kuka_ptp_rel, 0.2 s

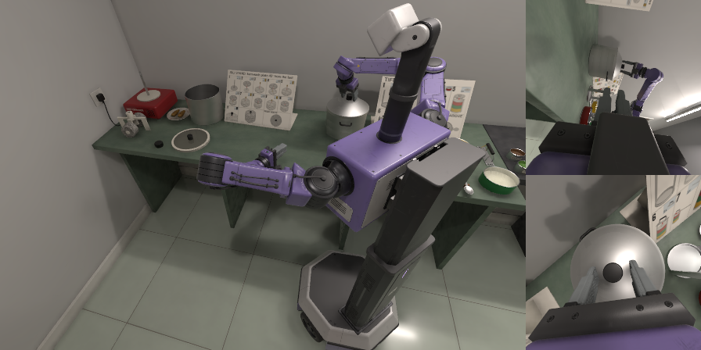R joints 120 57 62 97 39 120 72, 541 -397 211, 10 -46 -88, -98 -21 0, 56. L joints 111 51 31 113 -133 54 93, 470 74 141, 26 -96 -1, 0 -1 100, 13. Torso joints 696. Base. Camera -289 617 871, 63 -36 -69, -54 -84 -6

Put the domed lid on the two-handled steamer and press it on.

R: PTP_REL {A1 2.56, A2 -0.42, A3 0.25, A4 -0.61, A5 -0.31, A6 3.12, A7 -3.07}
L: PTP_REL {A1 -0.09, A2 0.03, A3 0.00, A4 -0.01, A5 -0.04, A6 0.05, A7 -0.09}
